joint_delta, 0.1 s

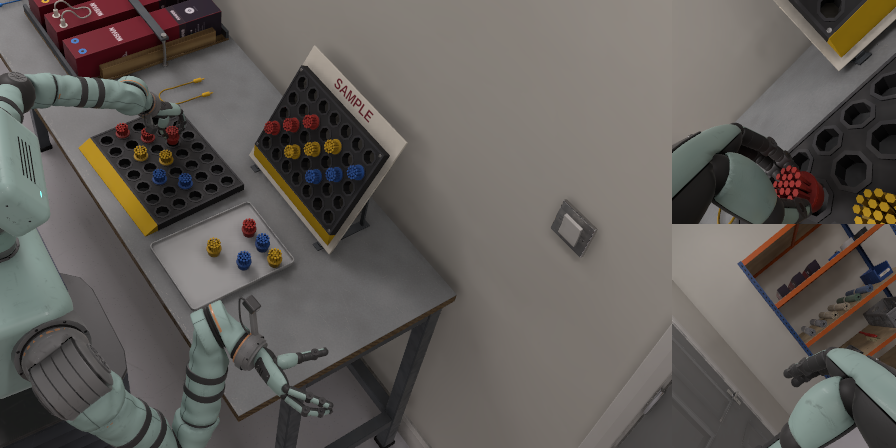R joints 23 17 5 144 82 123 -114, 386 -422 1234, 89 -45 -8, -46 -89 0, 81, tips 13 -10 103, 18 89 104, 3 90 105. L joints 39 69 -56 66 75 -33 36, 541 522 861, 3 0 -100, -98 -20 -3, 22, tips 12 -21 105, 21 -56 105, 5 -55 105. Torso joints 319. Base. Camera -73 -952 2491, 40 49 -78, 85 -52 11

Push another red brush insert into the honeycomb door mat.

L496483499478491514494485t502483495i498509497m500509497 B500500500
